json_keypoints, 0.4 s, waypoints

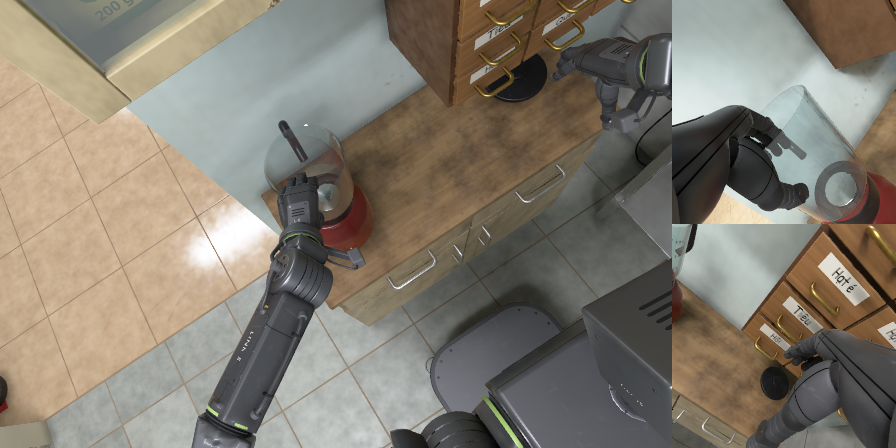R 367 -197 1237, -3 1 -100, 100 -2 -3, 81, tips 13 -10 103, 18 89 104, 3 90 105, -11 90 102, -24 88 86. L 508 188 1124, 34 -14 -93, -85 37 -37, 40, tips 13 -13 104, 17 -66 105, 4 -66 105, -10 -66 102, -23 -68 92. Camera 186 174 1869, 34 1 -94, -52 -83 -19
{"right": {"points": [370.7, -198.8, 1356.7, 316.6, -196.3, 1238.4, 417.1, -198.2, 1235.2], "thumb": [12.5, -10.4, 103.3], "index": [17.8, 89.0, 104.3], "middle": [3.3, 89.6, 105.3], "ring": [-10.5, 89.9, 102.2], "little": [-23.7, 87.8, 85.8]}, "left": {"points": [467.3, 205.2, 1235.6, 482.0, 198.9, 1112.9, 533.3, 176.6, 1134.9], "thumb": [12.8, -12.9, 103.9], "index": [17.5, -65.7, 105.2], "middle": [3.7, -65.5, 105.1], "ring": [-10.5, -66.3, 102.4], "little": [-23.1, -67.8, 91.6]}}

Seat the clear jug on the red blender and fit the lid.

{"right": {"points": [427.1, -314.6, 1211.0, 343.5, -282.1, 1116.8, 435.6, -302.2, 1081.8]}, "left": {"points": [452.4, 210.2, 1306.4, 467.0, 204.1, 1183.7, 518.4, 181.7, 1205.7], "thumb": [12.8, -13.0, 103.9], "index": [17.4, -66.0, 105.2], "middle": [3.6, -66.0, 104.9], "ring": [-10.4, -66.5, 102.4]}}
